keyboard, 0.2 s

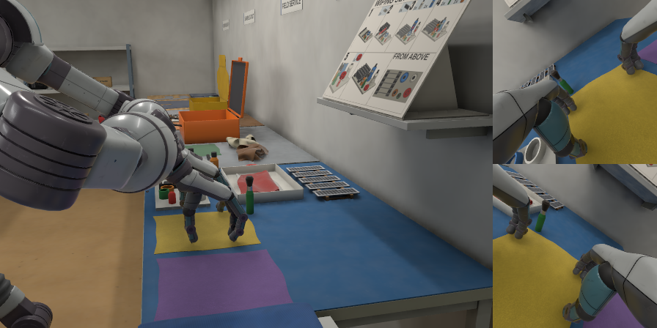R -87 424 1003, 1 100 0, 98 -1 21, 72, tips 21 12 153, 30 104 155, 6 104 154. L -127 424 1197, 0 100 0, -98 0 -20, 72, tips 21 -12 153, 30 -104 155, 5 -104 155. Base. Camera 455, 0 25 97, 100 2 0

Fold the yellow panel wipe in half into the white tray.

R> d1 f6 s1 L> d2 f6 x1
